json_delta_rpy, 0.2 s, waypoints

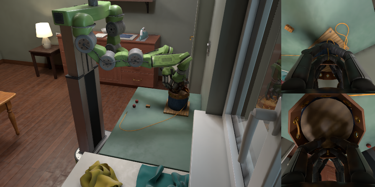R 593 60 935, -19 15 -97, -63 -78 0, 10, tips 18 -13 146, 18 13 146, -18 12 146, -18 -13 146. L 545 98 932, 20 -16 -97, 63 77 0, 0, tips 19 3 147, 18 -7 148, -18 -5 147, -18 9 146. Base. Camera 818 -1248 1638, -30 82 -49, 94 35 0

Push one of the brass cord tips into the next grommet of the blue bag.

{"right": {"position": {"x": -1.8, "y": 2.1, "z": -0.8}, "rotation": {"roll": 0.0, "pitch": 0.0, "yaw": -0.2}, "grip": 0.00, "thumb": {"thumb_x": 0.0, "thumb_y": 5.0, "thumb_z": 0.0}, "index": {"index_x": 0.0, "index_y": -5.0, "index_z": 0.0}, "middle": {"middle_x": 0.0, "middle_y": -4.1, "middle_z": 0.3}, "ring": {"ring_x": 0.0, "ring_y": 4.0, "ring_z": 0.0}}, "left": {"position": {"x": 0.6, "y": -0.6, "z": 0.2}, "rotation": {"roll": -0.5, "pitch": -0.6, "yaw": 0.3}, "thumb": {"thumb_x": 0.0, "thumb_y": -11.4, "thumb_z": -5.7}, "index": {"index_x": 0.0, "index_y": 16.2, "index_z": -7.8}, "middle": {"middle_x": 0.0, "middle_y": 15.5, "middle_z": -7.5}, "ring": {"ring_x": 0.0, "ring_y": -13.5, "ring_z": -6.2}}, "base": {"forward": -0.1, "left": -0.2, "turn_left": 0.0}}
